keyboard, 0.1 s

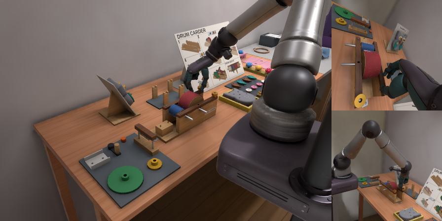R 127 456 935, 1 100 0, -100 1 -8, 27, tips 16 25 125, 24 66 125, 6 67 125, -10 40 65, -22 39 59. Base. Camera 556, 0 52 86, 100 0 0

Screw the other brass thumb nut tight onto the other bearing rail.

> a3 w5 q2 x4
